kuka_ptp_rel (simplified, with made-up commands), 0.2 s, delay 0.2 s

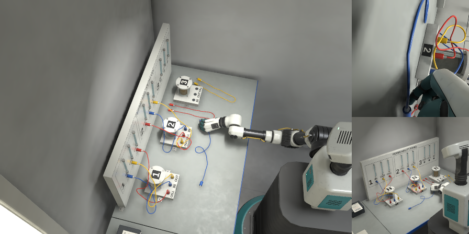R joints 8 26 87 20 -29 -61, 563 -452 11, 56 -60 -57, 73 68 0, 12, tips 14 27 125, 15 66 125, 7 43 75, -10 40 66, -22 39 60. Torso joints 312. Base. Camera 560 613 1762, 8 -53 -85, -99 -13 -1

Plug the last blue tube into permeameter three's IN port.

PTP_REL {A1 0.01, A2 0.02, A3 -0.02, A4 0.05, A5 0.01, A6 -0.02}
GRIP(3.3)
SET_index({index_x 0.0, index_y -1.2, index_z 0.1})
